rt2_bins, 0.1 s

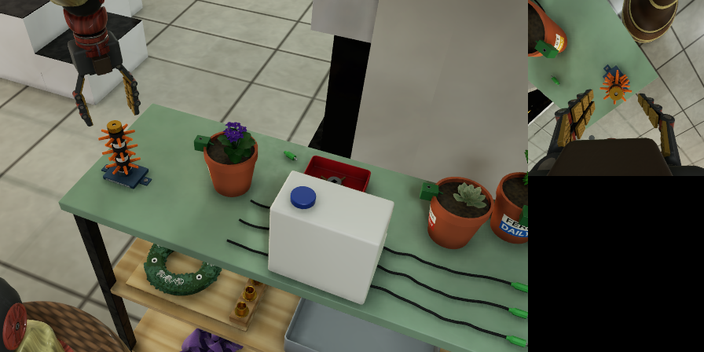R 573 286 200, 2 1 -100, -86 50 -1, 90. Base. Camera -65 -453 914, 62 34 -70, 49 -87 1

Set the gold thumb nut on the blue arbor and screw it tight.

0 123 126 138 134 117 128 82 128 128 128
